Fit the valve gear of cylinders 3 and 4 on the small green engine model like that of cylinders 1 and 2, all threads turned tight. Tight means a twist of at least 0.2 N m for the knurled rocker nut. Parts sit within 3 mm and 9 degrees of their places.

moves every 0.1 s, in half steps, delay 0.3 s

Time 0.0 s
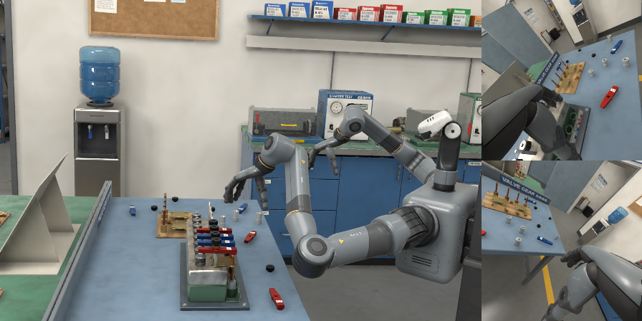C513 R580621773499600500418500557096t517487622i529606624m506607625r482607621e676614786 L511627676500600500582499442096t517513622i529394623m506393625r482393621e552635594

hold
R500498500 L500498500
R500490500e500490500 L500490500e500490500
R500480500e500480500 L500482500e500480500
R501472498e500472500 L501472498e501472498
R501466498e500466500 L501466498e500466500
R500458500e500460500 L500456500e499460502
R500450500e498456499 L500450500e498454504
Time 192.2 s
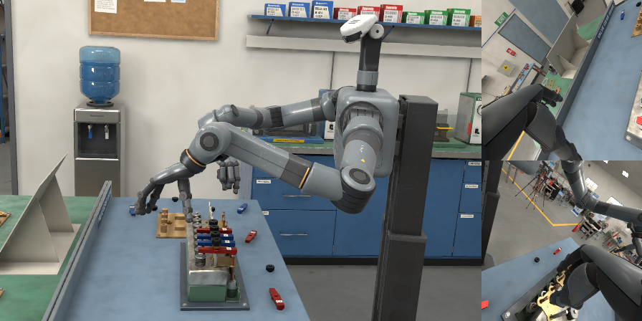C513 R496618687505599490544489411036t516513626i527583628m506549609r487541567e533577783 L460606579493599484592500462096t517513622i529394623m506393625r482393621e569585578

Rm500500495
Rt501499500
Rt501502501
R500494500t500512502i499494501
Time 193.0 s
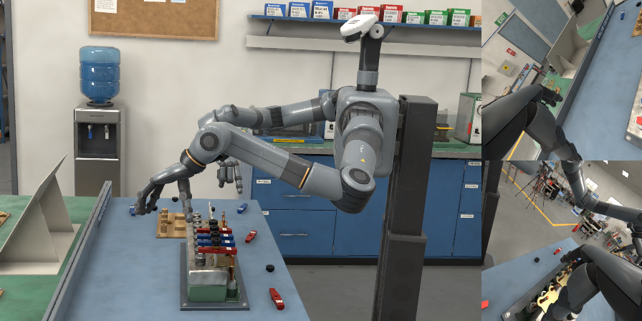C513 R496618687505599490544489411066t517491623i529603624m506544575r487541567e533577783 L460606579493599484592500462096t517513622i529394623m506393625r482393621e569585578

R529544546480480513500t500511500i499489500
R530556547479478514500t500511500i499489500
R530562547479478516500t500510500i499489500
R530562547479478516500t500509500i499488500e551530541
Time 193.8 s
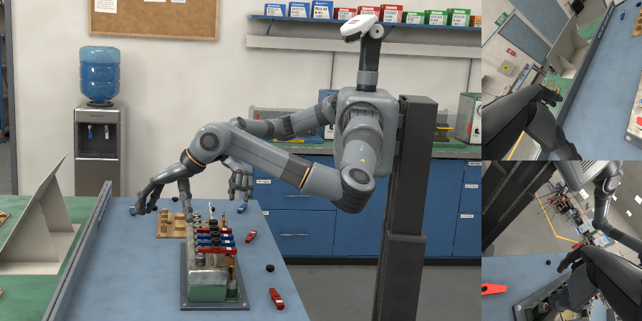C513 R505631701493594467566479428025t517518624i526574625m506544575r487541567e548588798 L460606579493599484592500462096t517513622i529394623m506393625r482393621e569585578

R529562548480478517500i500498500
R528560543481480515500t500506499i500496499m500500499r500500499
R524558537485482513500t500503500i500501500m500499500r500501500
R514552525489486508500
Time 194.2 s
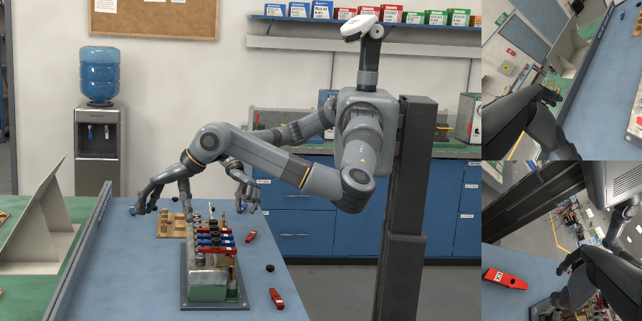C513 R511644710490587451580478444019t517520623i525567625m506544575r487540566e559594803 L460606579493599484592500462096t517513622i529394623m506393625r482393621e569585578

R506544510m500500501r500500501
R502532501e496506494
R500520500
R500510500
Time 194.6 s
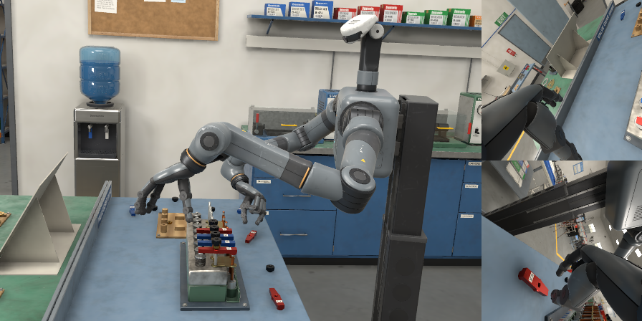C513 R516656718489579439588480458015t517524623i525568625m506543575r487541566e566598805 L460606579493599484592500462096t517513622i529394623m506393625r482393621e569585578

R500504500
hold
hold
R501500498
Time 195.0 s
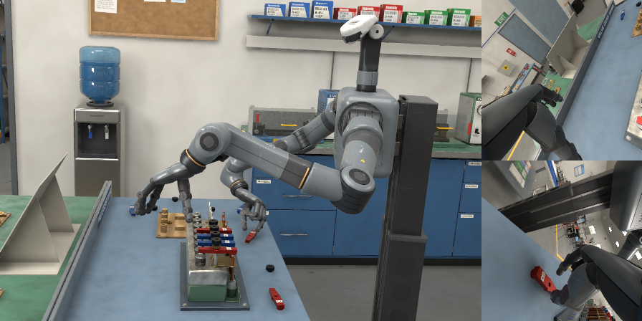C513 R516661718490579439589480459016t517524624i525569625m506544575r487540567e566600803 L460606579493599484592500462096t517513622i529394623m506393625r482393621e569585578

R502506501
R502514501
R502520501500502500500
R504524502
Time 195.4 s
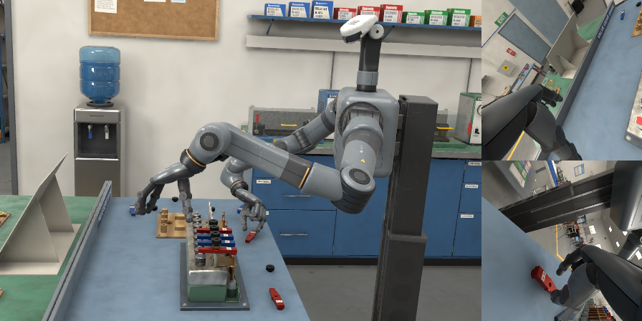C513 R517662718489579439589480459016t517524624i525569625m506544575r487540567e566600803 L460606579493599484592500462096t517513622i529394623m506393625r482393621e569585578

R501520503
R499512502
R500506500
hold
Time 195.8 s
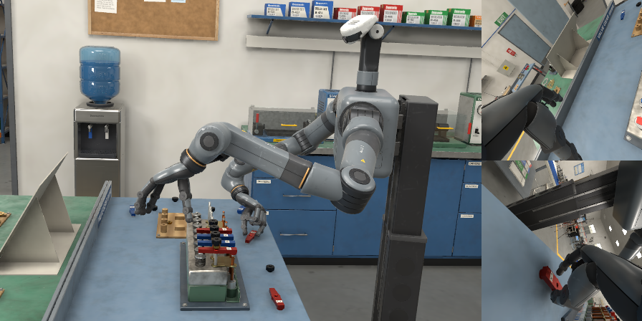C513 R517666718489579439588480458016t517524624i525569625m506544575r487540567e566601802 L460606579493599484592500462096t517513622i529394623m506393625r482393621e569585578

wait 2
Rt500506500i499495500
hold
Ri499494500
Rt500505500i499494500
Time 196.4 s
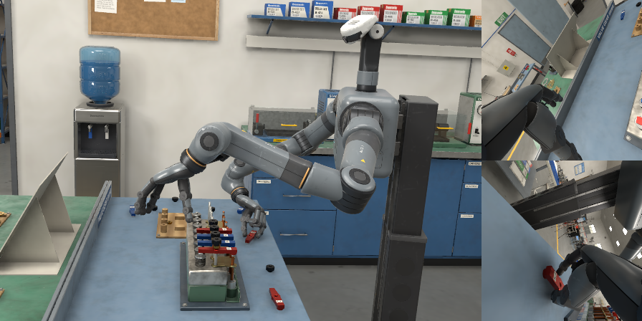C513 R517667718489579439588480458016t516524624i525569625m506544575r487540567e566602802 L460606579493599484592500462096t517513622i529394623m506393625r482393621e569585578

Ri499494500
Rt501503499i500496499m500500499
Rt501507498i499493497m500500497r500500497
Rt502510497i499491496
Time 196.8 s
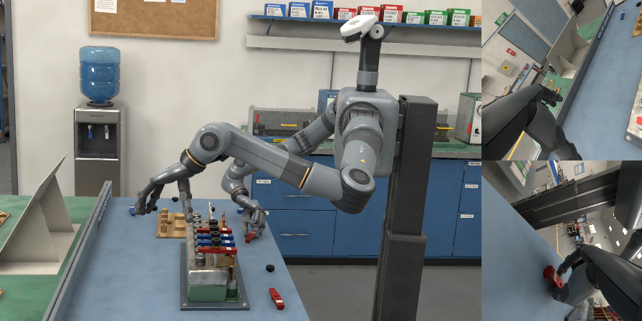C513 R517668718489579439588480458008t516529624i525563625m506544575r487540567e566602802 L460606579493599484592500462096t517513622i529394623m506393625r482393621e569585578

R500494500m500500497r500500497
R500484500t502511497i499490497m500500497r500500497
R500470500m500500497r500500497
R502456501m500500497r500500497
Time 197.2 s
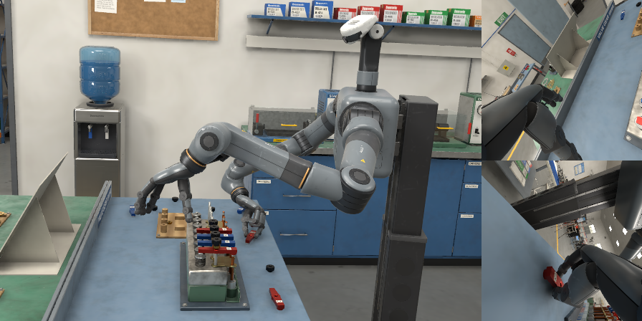C513 R517668718489579439588480458006t516530624i525561625m506544573r487540565e566602802 L460606579493599484592500462096t517513622i529394623m506393625r482393621e569585578

R499438502
R500418500m500500497r500500497e496466525
R499406497
R496404494
